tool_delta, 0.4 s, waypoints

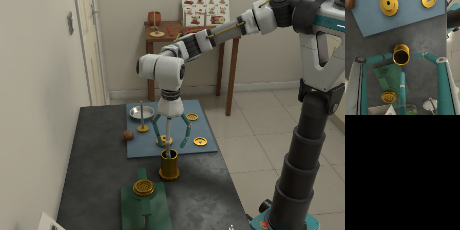R -4 700 900, 0 100 0, 80 0 -60, 70, tips 0 -42 200, 36 21 200, -36 21 200. Base. Camera 831, 0 53 85, 100 0 0

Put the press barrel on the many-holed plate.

R502497505500501500501t500500500i501500500m499500500 B500500500
